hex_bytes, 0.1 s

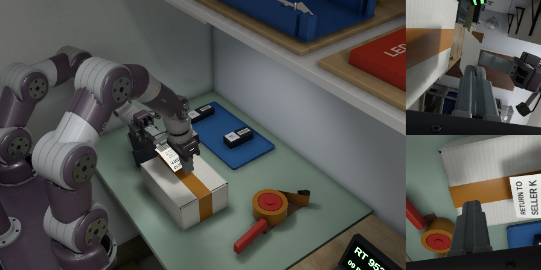R -77 827 895, 9 99 7, -56 0 83, 0. L -162 843 1033, 67 13 -73, 10 -99 -8, 0. Base. Camera 1027, -3 62 78, 100 4 0

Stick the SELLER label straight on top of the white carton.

800800800800800800FFF82B7E986080E79380EFFF800800800
